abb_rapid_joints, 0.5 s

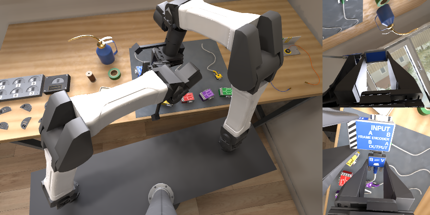R joints 19 19 88 68 77 104, 403 -101 162, 1 24 -97, 100 9 3, 31. L joints 68 35 75 55 158 50, 358 -54 175, 90 25 -36, -11 92 37, 40. Camera 11 -17 681, 39 -11 -91, -28 -96 0
T_ROB_R: MoveAbsJ [18.6,19.2,88.3,67.7,77.2,104.1], vmax, fine, tool0;
T_ROB_R: g_MoveTo 30.7;
T_ROB_L: MoveAbsJ [68.2,35.1,74.9,54.7,157.8,50.0], vmax, fine, tool0;
T_ROB_L: g_MoveTo 39.6;

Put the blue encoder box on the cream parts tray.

T_ROB_R: MoveAbsJ [19.1,19.2,88.3,67.9,77.3,104.3], vmax, fine, tool0;
T_ROB_R: g_MoveTo 20.7;
T_ROB_L: MoveAbsJ [68.2,35.1,75.0,54.7,157.5,50.0], vmax, fine, tool0;
T_ROB_L: g_MoveTo 29.6;
